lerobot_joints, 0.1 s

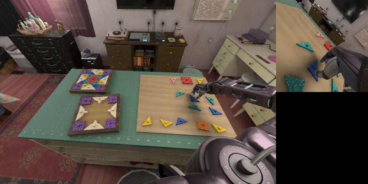R joints 83 102 -113 91 76 -25 23, 337 -568 900, 0 0 -100, 92 -38 0, 17, tips 12 19 104, 13 60 105, 5 37 62, -8 34 55, -18 33 50. Torso joints 701. Base. Head -28 48. Camera 114 -35 1422, 60 -31 -74, -47 -88 0
{"j1.pos": 83.1, "j2.pos": 101.8, "j3.pos": -113.1, "j4.pos": 90.7, "j5.pos": 75.7, "j6.pos": -24.7, "j7.pos": 22.7, "grip.pos": 21, "thumb_x.pos": 12.5, "thumb_y.pos": 19.1, "thumb_z.pos": 104.4, "index_x.pos": 12.7, "index_y.pos": 60.1, "index_z.pos": 105.3, "middle_x.pos": 5.0, "middle_y.pos": 36.7, "middle_z.pos": 62.0, "ring_x.pos": -7.9, "ring_y.pos": 33.6, "ring_z.pos": 55.0, "little_x.pos": -18.2, "little_y.pos": 33.0, "little_z.pos": 49.7, "t1.pos": 701.0, "forward.pos": 0.0, "left.pos": 0.0, "turn_left.pos": 0.0, "pan.pos": -27.9, "tilt.pos": 47.9}

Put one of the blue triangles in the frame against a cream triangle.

{"j1.pos": 82.9, "j2.pos": 101.5, "j3.pos": -113.5, "j4.pos": 90.5, "j5.pos": 75.3, "j6.pos": -24.2, "j7.pos": 23.1, "grip.pos": 21, "thumb_x.pos": 12.6, "thumb_y.pos": 19.2, "thumb_z.pos": 104.5, "index_x.pos": 12.7, "index_y.pos": 60.4, "index_z.pos": 105.3, "middle_x.pos": 4.9, "middle_y.pos": 36.9, "middle_z.pos": 62.3, "ring_x.pos": -7.9, "ring_y.pos": 33.6, "ring_z.pos": 54.6, "little_x.pos": -18.0, "little_y.pos": 33.0, "little_z.pos": 49.2, "t1.pos": 701.0, "forward.pos": -0.1, "left.pos": -0.1, "turn_left.pos": 0.0, "pan.pos": -27.9, "tilt.pos": 47.9}
